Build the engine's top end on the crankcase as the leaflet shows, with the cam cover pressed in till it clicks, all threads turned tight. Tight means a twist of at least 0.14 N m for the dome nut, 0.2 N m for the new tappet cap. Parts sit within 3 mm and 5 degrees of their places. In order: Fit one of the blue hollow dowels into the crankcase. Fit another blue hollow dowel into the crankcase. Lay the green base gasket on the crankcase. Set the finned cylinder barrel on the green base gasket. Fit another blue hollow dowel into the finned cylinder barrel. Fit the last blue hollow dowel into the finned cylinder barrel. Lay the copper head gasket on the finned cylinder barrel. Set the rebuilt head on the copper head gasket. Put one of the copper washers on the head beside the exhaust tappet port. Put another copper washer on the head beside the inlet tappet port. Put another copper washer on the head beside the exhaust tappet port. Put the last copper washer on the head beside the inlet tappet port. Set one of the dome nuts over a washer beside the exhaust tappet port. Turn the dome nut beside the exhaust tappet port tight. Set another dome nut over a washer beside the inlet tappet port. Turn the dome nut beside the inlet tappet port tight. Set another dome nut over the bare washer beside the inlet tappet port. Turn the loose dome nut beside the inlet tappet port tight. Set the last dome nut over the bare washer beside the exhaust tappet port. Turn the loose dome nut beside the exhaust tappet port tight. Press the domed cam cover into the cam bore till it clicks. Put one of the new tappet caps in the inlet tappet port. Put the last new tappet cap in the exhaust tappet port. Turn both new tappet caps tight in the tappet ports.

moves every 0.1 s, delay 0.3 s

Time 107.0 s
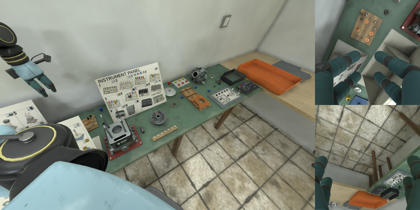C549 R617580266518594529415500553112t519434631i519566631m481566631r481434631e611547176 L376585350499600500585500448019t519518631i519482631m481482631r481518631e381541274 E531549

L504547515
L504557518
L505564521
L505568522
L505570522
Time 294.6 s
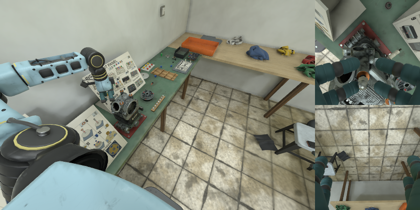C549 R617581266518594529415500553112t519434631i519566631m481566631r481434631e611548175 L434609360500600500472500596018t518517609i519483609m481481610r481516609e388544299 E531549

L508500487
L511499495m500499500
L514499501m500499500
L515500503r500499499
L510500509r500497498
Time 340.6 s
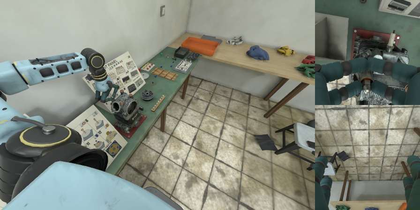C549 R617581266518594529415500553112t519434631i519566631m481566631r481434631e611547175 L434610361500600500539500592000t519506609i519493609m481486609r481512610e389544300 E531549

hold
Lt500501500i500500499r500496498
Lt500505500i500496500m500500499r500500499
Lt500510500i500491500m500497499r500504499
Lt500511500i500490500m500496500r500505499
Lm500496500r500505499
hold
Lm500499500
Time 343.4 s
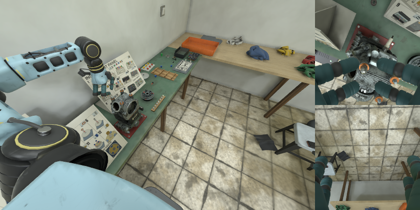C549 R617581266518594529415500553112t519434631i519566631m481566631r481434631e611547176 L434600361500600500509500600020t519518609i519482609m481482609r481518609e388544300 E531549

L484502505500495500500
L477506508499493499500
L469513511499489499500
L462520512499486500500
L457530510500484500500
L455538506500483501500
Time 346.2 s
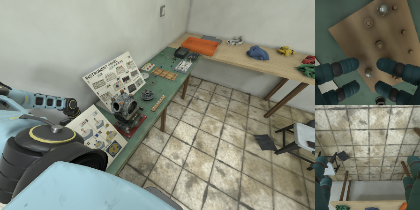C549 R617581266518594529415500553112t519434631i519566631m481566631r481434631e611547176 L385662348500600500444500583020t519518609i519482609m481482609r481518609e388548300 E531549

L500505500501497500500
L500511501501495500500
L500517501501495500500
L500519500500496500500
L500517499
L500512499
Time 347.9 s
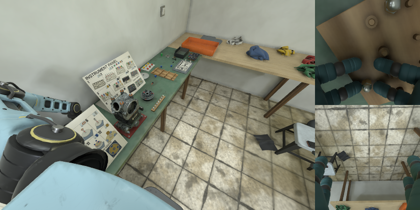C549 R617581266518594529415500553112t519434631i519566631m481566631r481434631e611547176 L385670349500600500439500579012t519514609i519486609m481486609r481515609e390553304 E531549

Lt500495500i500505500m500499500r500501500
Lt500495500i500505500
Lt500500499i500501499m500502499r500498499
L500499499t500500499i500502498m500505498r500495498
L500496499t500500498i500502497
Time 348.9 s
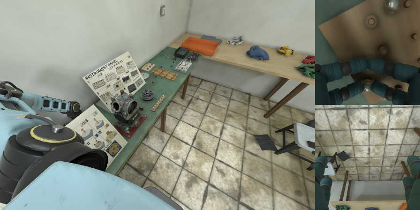C549 R617581266518594529415500553112t519434631i519566631m481566631r481434631e611547175 L385668349500600500438500578000t519507608i519494608m481488609r481513609e390552303 E531549

L514451510499471499500e493481482
L517448512499465499500t500500499i500500499m500503499r500497499e495482485
L519447513498462499500e496485486
L520447513498460499500m500503498r500497498
L521448514498459499500t500499500
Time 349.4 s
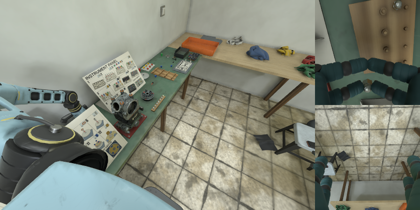C549 R617581266518594529415500553112t519434631i519566631m481566631r481434631e611547176 L390648353501600500414501551000t519507608i519494608m481488609r481513609e387542296 E531549

L522450513498459499500i500501500
L523453513498459499500
L524457512498459500500m500503498
L525461511498459500500
L526465509498459500500
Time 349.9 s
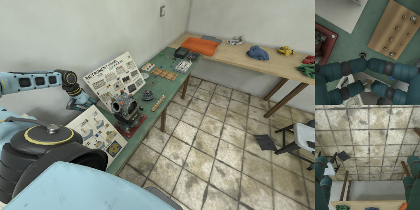C549 R617581266518594529415500553112t519434631i519566631m481566631r481434631e611547176 L399628359502600498400502497000t519507608i519493608m481488609r481513609e386538293 E531549

L527468508499459500500
L528471506499459501500
L528474505500459501500
L529477504500460501500
L529480504500460501500
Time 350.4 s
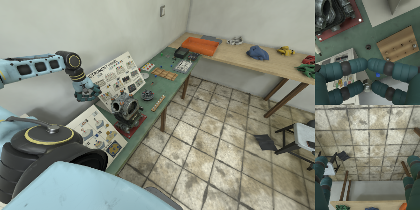C549 R617581266518594529415500553112t519434631i519566631m481566631r481434631e611547176 L410611363502600498421500438000t519507608i519493608m481488609r481513609e387536294 E531549

L529482504500459501500
L530485503500459501500
L530487502500459500500
L530489502500459500500
L529492502500459500500
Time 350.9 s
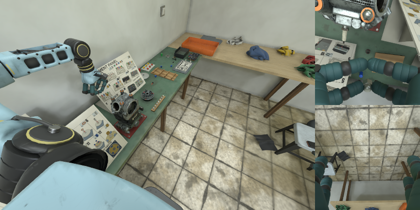C549 R617581266518594529415500553112t519434631i519566631m481566631r481434631e611547176 L423602366501600498473499404000t519507608i519493608m481488609r481513609e388538298 E531549

L530495502500459501500
L529498502500460501500
L530500503501460500500
L529503503501459500500
L529505503501459500500
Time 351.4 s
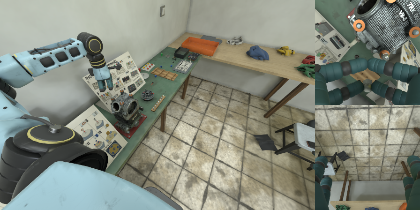C549 R617581266518594529415500553112t519434631i519566631m481566631r481434631e611547175 L438598367500600499541499409000t519507608i519493608m481488609r481513609e392546306 E531549

L528507503500459500500
L528508503500460500500
L527508503501461500500
L525508503501462500500
L522507503501467500500
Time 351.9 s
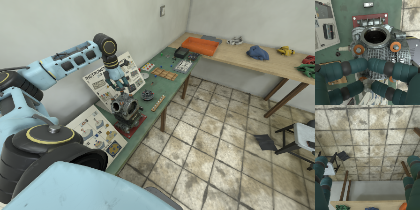C549 R617581266518594529415500553112t519434631i519566631m481566631r481434631e611547175 L449600369500600499584499445000t519507608i519493608m481488609r481513609e397554312 E531549

L518507502500473500500e513510510
L513505501500480500500
L509503500501487500500
L504501499501493500500
L502500499
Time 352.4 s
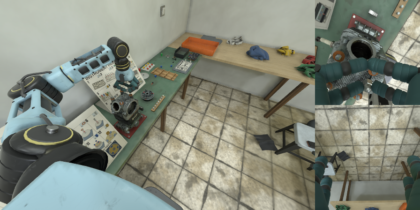C549 R617581266518594529415500553112t519434631i519566631m481566631r481434631e611548175 L459604370500600500600500494000t519507608i519493608m481488609r481513609e404562318 E531549

hold
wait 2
L499502499
L499504499
L499506499
L499507499
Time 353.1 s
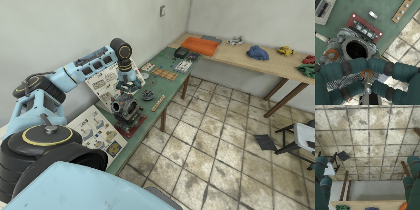C549 R617581266518594529415500553112t519434631i519566631m481566631r481434631e611548175 L461605371500600501600500503000t519507608i519493608m481488609r481513609e405563320 E531549

L499507499
L499507499500502500500
L501505499500510500500
L502503499500519500500
L504501498500529500500
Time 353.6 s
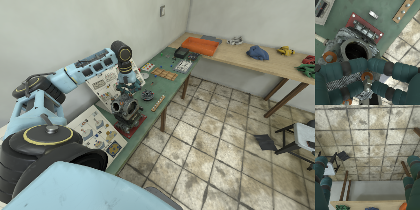C549 R617581266518594529415500553112t519434631i519566631m481566631r481434631e611548175 L461607371500600500600500503000t519507608i519493608m481488609r481513609e405563319 E531549

L505501498500536500500
L506501497500540500500
L505500496500541499500
L505500495500542499500
L504500495500542499500
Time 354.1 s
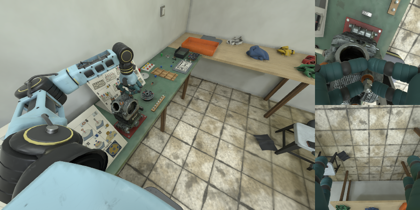C549 R617581266518594529415500553112t519434631i519566631m481566631r481434631e611548175 L462609370500600500596500472000t519507608i519493608m481488609r481513609e406564320 E531549

L504500494500541500500
L503500494500539500500
L502500495500533500500
L501500496500525500500
L500500497500514500500
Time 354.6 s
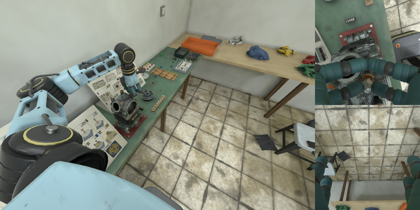C549 R617581266518594529415500553112t519434631i519566631m481566631r481434631e611548175 L465608369500600500560500420000t519507608i519493608m481488609r481513609e406565320 E531549

hold
L500500499500502499500
hold
hold
hold
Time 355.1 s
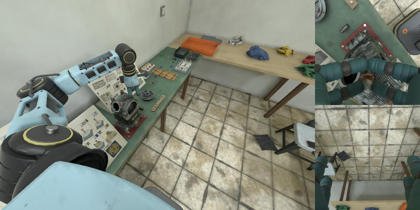C549 R617581266518594529415500553112t519434631i519566631m481566631r481434631e611548175 L466609367500600500529500404000t519507608i519493608m481488609r481513609e406565320 E531549

Lt500502500i500499500m500501499r500499499
Lt500507501i500494501m500498500r500502500
Lt500510501i500491501m500496500r500504500
Li500491500m500496500
L499500499i500494500m500496500r500503500
Lm500498500
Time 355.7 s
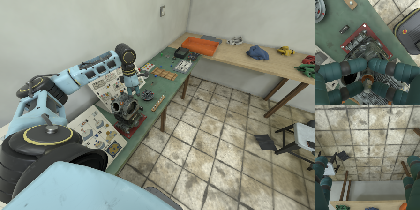C549 R617581266518594529415500553112t519434631i519566631m481566631r481434631e611548175 L466609367501600500528500404004t519510609i519490609m481487609r481514609e406564320 E531549

hold
hold
L495500497
L491501495500500501500
L493501491
L498500489
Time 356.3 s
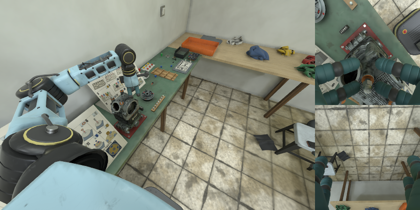C549 R617581266518594529415500553112t519434631i519566631m481566631r481434631e611548175 L466609367501600500528499404017t519517609i519483609m481483609r481517609e406564320 E531549

L505499494
L510499500
L514500503
L515500503
L509500509m500503499
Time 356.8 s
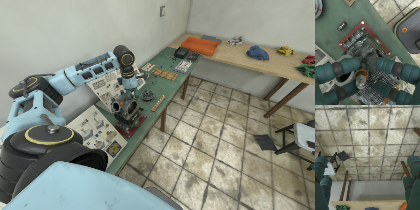C549 R617581266518594529415500553112t519434631i519566631m481566631r481434631e611548175 L465609365500600500528500404017t519517609i519483609m481482609r481517609e404563318 E531549

L500499514m500504499
L492499510m500502499
L488499502
L485500497
L485500496m500499500r500498500
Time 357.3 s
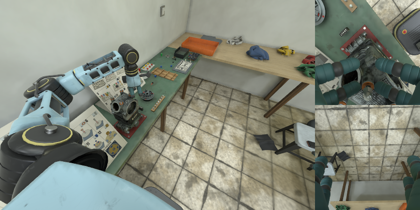C549 R617581266518594529415500553112t519434631i519566631m481566631r481434631e610548175 L467609369500600499528499404017t519517609i519483609m481483609r481517609e408566322 E531549

L491500490
L500500484
L507500487r500498499
L511499495
L513499501r500500499
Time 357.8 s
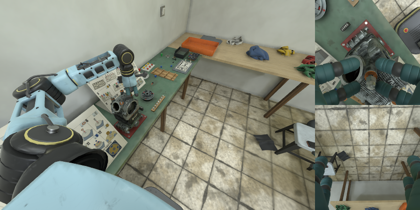C549 R617581266518594529415500553112t519434631i519566631m481566631r481434631e611548175 L463609367500600500528500404017t519517609i519483609m481483609r481518610e405564319 E531549

L515500502m500502500
L509500509m500504499r500501500
L501500514
L492499510
L488499502m500501500
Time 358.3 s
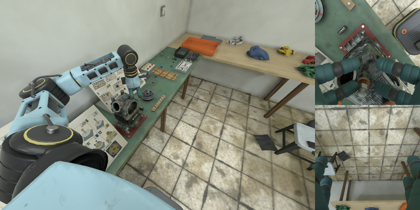C549 R617581266518594529415500553112t519434631i519566631m481566631r481434631e611548175 L468609366500600499528499404017t519517609i519483609m481481610r481517609e407565320 E531549

L485499497m500499500
L485500496m500499500r500498500
L491500490
L500500484
L507500487
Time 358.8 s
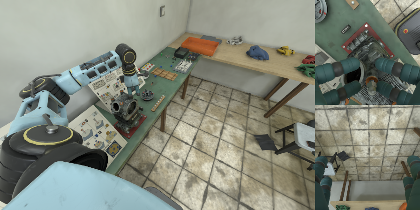C549 R617581266518594529415500553112t519434631i519566631m481566631r481434631e610548175 L464609369500600500528500404017t519517609i519483609m481483609r481519610e407565321 E531549

L511500495
L513499501
L514499502m500503499
L508499508
L500499514e508501506
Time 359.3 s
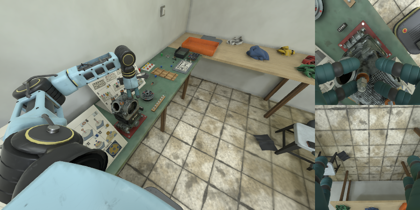C549 R617581266518594529415500553112t519434631i519566631m481566631r481434631e611548175 L466609365500600500528500404017t519517609i519483609m481480610r481517609e406565320 E531549

L492500511
L488500503
L485500497
L484500495m500499500r500499499
L490500489
